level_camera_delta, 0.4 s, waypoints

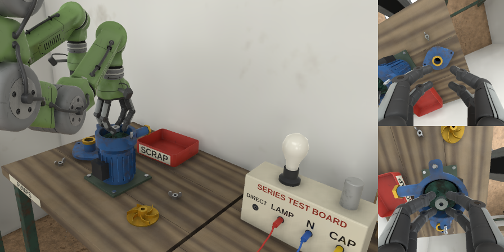R -201 397 915, 0 100 0, -74 0 -67, 19, tips 18 -17 147, 18 18 147, -18 17 146, -18 -17 147. L -346 363 1083, 0 100 0, -38 0 92, 32, tips 19 24 147, 18 -24 147, -18 -24 147, -18 24 147. Base. Camera 576, 1 39 92, 100 -4 0

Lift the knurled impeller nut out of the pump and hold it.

R500500499500611500499t500500500i500500499m500500500r500500500 L500500500500500500501t500500500i500500500m500500500r500500500 B500500500
